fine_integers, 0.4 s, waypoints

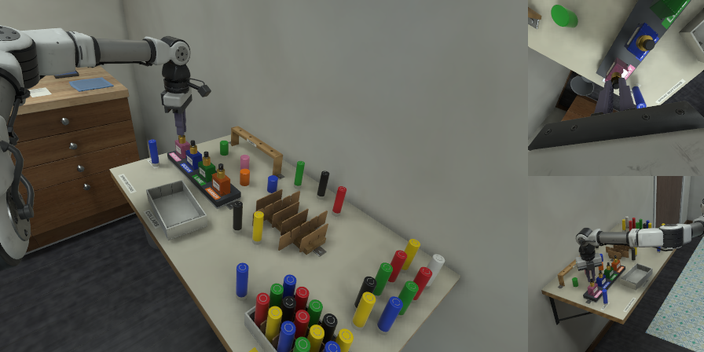R 693 417 111, 0 0 -100, -70 -71 0, 12. Base. Camera 323 -357 521, 57 60 -56, 76 -65 7
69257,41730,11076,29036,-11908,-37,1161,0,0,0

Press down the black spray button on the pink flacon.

69251,41728,11538,29035,-11907,-39,0,-1,2,0
